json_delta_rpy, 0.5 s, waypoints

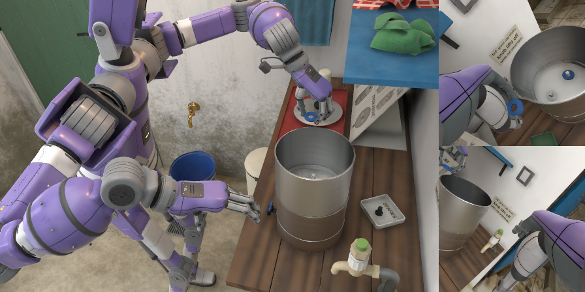R 379 -321 350, 29 10 -95, 90 30 31, 96, tips 15 -12 123, 21 106 124, 4 106 125, -13 107 122. L 518 59 327, -5 9 -99, -92 38 8, 27, tips 15 -26 124, 24 -69 126, 6 -68 125, -10 -42 58. Base. Camera 538 -721 921, -26 70 -66, 96 25 -12

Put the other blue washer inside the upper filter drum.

{"right": {"position": {"x": 0.0, "y": 0.2, "z": 0.0}, "rotation": {"roll": 0.1, "pitch": 0.0, "yaw": 0.0}}, "left": {"position": {"x": 16.3, "y": -70.4, "z": -53.5}, "rotation": {"roll": 3.9, "pitch": 2.9, "yaw": -1.6}, "grip": 0.13, "thumb": {"thumb_x": 0.9, "thumb_y": -7.4, "thumb_z": -1.3}, "index": {"index_x": -0.6, "index_y": 4.8, "index_z": -1.0}, "middle": {"middle_x": 0.0, "middle_y": 2.0, "middle_z": -0.4}, "ring": {"ring_x": 0.0, "ring_y": 0.8, "ring_z": 0.6}}, "base": {"forward": -0.2, "left": 0.0, "turn_left": 0.0}}
